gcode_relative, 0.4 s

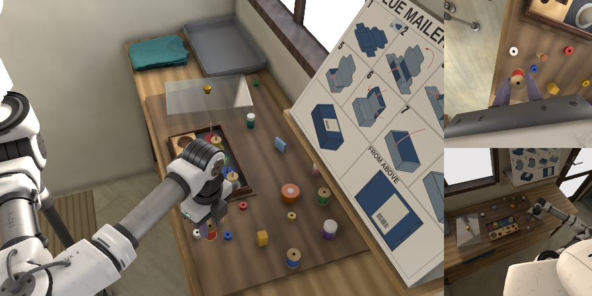R 639 -57 96, 0 0 -100, 66 75 1, 30. Base. Camera 700 -580 877, -3 70 -71, 100 2 -3

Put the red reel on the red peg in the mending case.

G91 G1 X-2.9 Y84.0 Z26.8 A0.0 B0.0 C0.0 S23.0
